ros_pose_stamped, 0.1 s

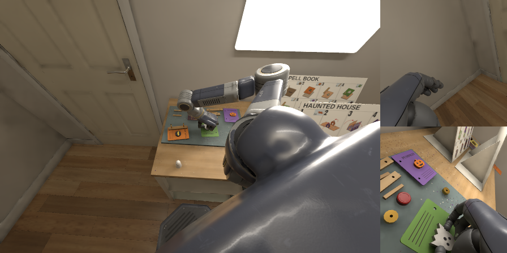R 347 -404 74, 0 0 -100, -62 -78 0, 16, tips 17 23 107, 18 64 109, 6 45 63, -10 43 55, -22 42 51. L 310 392 299, 35 -11 -93, -84 -48 -25, 96, tips 15 12 123, 21 -106 124, 4 -106 125, -13 -107 122, -28 -104 102. Base. Head -41 52. Camera 89 -50 628, 46 -41 -79, -66 -75 0
right_pose: {position: {x: 0.3467, y: -0.4043, z: 0.0741}, orientation: {x: 0.944, y: -0.330, z: 0.000, w: 0.000}}
right_gripper: {position: 0.0158}
right_thumb: {thumb_x: 0.0169, thumb_y: 0.0235, thumb_z: 0.1071}
right_index: {index_x: 0.0175, index_y: 0.0636, index_z: 0.1086}
right_middle: {middle_x: 0.0063, middle_y: 0.0450, middle_z: 0.0625}
right_ring: {ring_x: -0.0098, ring_y: 0.0435, ring_z: 0.0554}
right_little: {little_x: -0.0221, little_y: 0.0418, little_z: 0.0507}
left_pose: {position: {x: 0.3099, y: 0.3920, z: 0.2992}, orientation: {x: -0.840, y: 0.509, z: -0.181, w: 0.042}}
left_gripper: {position: 0.0960}
left_thumb: {thumb_x: 0.0150, thumb_y: 0.0120, thumb_z: 0.1231}
left_index: {index_x: 0.0211, index_y: -0.1056, index_z: 0.1242}
left_middle: {middle_x: 0.0040, middle_y: -0.1062, middle_z: 0.1253}
left_ring: {ring_x: -0.0126, ring_y: -0.1069, ring_z: 0.1215}
left_little: {little_x: -0.0282, little_y: -0.1044, little_z: 0.1022}
base: {forward: 0.0000, left: 0.0000, turn_left: 0.000}
head: {pan: -0.720, tilt: 0.902}

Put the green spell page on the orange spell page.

right_pose: {position: {x: 0.3617, y: -0.3921, z: 0.0780}, orientation: {x: 0.977, y: -0.214, z: 0.001, w: 0.001}}
right_gripper: {position: 0.0007}
right_thumb: {thumb_x: 0.0162, thumb_y: 0.0268, thumb_z: 0.1048}
right_index: {index_x: 0.0187, index_y: 0.0551, index_z: 0.1050}
right_middle: {middle_x: 0.0063, middle_y: 0.0448, middle_z: 0.0632}
right_ring: {ring_x: -0.0099, ring_y: 0.0437, ring_z: 0.0552}
right_little: {little_x: -0.0216, little_y: 0.0414, little_z: 0.0507}
left_pose: {position: {x: 0.3101, y: 0.3925, z: 0.2990}, orientation: {x: -0.840, y: 0.509, z: -0.181, w: 0.041}}
base: {forward: 0.0001, left: 0.0000, turn_left: 0.000}
head: {pan: -0.719, tilt: 0.902}
